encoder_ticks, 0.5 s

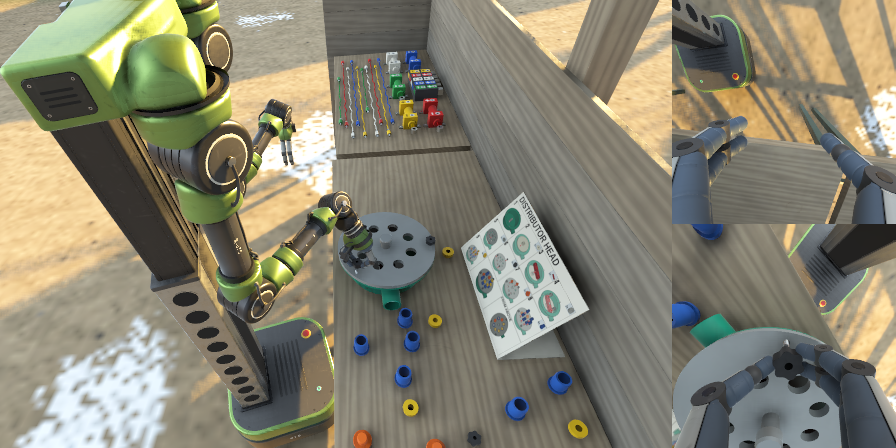R joints -39 -10 106 -38 -90 -99, 372 -63 966, -2 3 -100, -72 69 3, 21, tips 0 -17 143, 12 21 146, -12 22 146. L joints 50 -18 124 -18 -71 -152, 264 490 1038, 0 0 -100, 22 98 0, 79, tips 0 49 145, 12 -47 147, -12 -48 147. Torso joints 827. Base. Camera 178 -749 1888, 13 68 -72, 96 -27 -7
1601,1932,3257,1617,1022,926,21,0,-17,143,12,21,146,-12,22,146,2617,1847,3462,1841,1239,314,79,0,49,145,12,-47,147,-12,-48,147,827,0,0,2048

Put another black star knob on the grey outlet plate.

1608,1926,3255,1629,1033,926,6,0,15,125,12,-10,131,-12,-12,130,2617,1847,3462,1841,1239,314,80,0,49,145,12,-48,147,-12,-48,147,827,0,0,2048
